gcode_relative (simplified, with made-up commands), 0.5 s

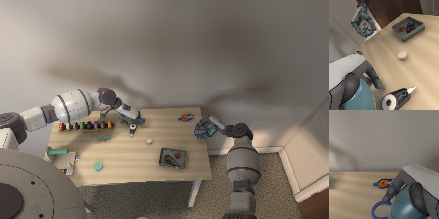R 712 -231 48, -28 66 -70, 92 39 0, 18, tips 24 29 153, 23 87 155, 8 46 85. L 673 154 32, 0 0 -100, -18 98 0, 31, tips 23 -22 136, 24 -94 138, 9 -54 93. Base. Camera 45 -230 1171, 56 17 -82, 27 -96 -1

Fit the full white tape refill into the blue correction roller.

T1 G91 G1 X0.0 Y0.0 Z0.0 A0.0 B0.0 C0.0 S3.1
T2 G91 G1 X-3.8 Y0.2 Z-22.1 A0.0 B0.0 C0.2 S31.0
